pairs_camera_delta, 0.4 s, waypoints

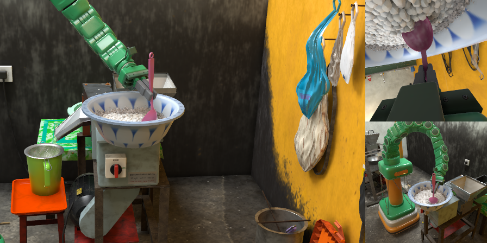R -103 -88 1819, 61 66 -44, 72 -22 66, 9. Camera 1398, 5 -94 -34

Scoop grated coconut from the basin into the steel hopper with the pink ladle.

position x=-20 y=-1 z=+18 rotation rx=+4.3 ry=-1.4 rz=+5.5 grip=-9
